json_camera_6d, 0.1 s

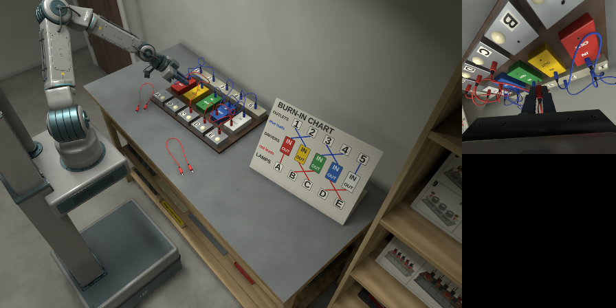R -201 -322 1646, 65 41 64, -17 -74 65, 11. Base. Camera 1164, -1 -66 -75
{"arm": {"position": [-0.201, -0.322, 1.646], "rotation": [-0.739, 0.531, 0.415, -0.167, -0.741, 0.651], "gripper": 0.011}, "base": [0.000, 0.000, 0.000]}

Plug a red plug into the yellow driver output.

{"arm": {"position": [-0.204, -0.306, 1.677], "rotation": [-0.683, 0.526, 0.507, -0.088, -0.749, 0.657], "gripper": 0.000}, "base": [0.000, 0.000, 0.000]}
